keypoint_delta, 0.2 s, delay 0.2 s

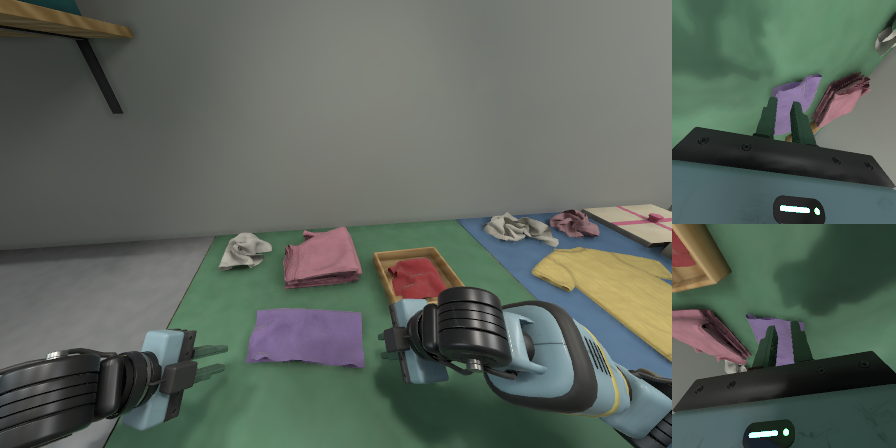R 97 433 221, -29 89 35, 7 38 -92, 20. L -216 435 198, 37 76 54, 4 -60 80, 20. Base. Head -6 34. Camera 503, 0 57 82, 100 0 0

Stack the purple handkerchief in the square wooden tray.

R494479528498516470518511462 L491472517496530466499516457 B500500500
